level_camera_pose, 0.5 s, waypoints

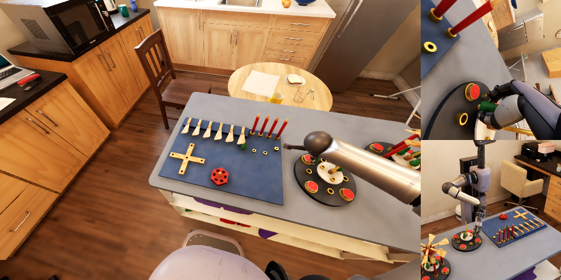R 409 523 290, 26 94 -23, 66 0 75, 18, tips 13 23 104, 20 53 105, 5 53 105, -8 36 47. Base. Camera 608, 0 81 59, 100 0 0
R602631322526594477566500575018t500500500i500500500m500500500r500500500 B500500500

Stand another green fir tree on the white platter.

R612630318526594476569500572004t501511497i499495498m499495498r500499501
